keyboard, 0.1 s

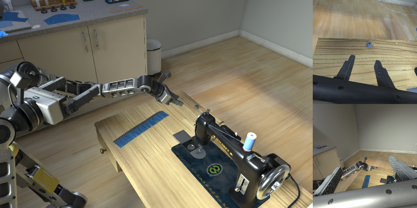R -199 342 493, 53 7 85, 85 -12 -51, 110. L 108 715 914, 75 62 24, 31 0 -95, 47. Camera 1537, 0 63 78, 100 0 0

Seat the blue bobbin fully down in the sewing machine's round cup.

L> d16 f5 w3 x4
